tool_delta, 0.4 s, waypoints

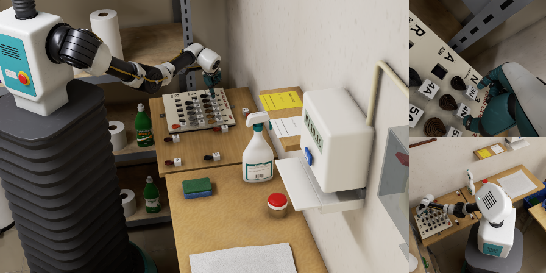R -28 1220 2027, 17 98 -2, -14 5 99, 32, tips 16 19 125, 14 88 127, 6 43 74, -10 40 66, -22 39 59. Base. Camera 2092, -3 58 81, 100 5 0

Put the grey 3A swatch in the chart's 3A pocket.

R495342482500500500491t499502500i501485498m500500499r500500500l501500499 B500500500
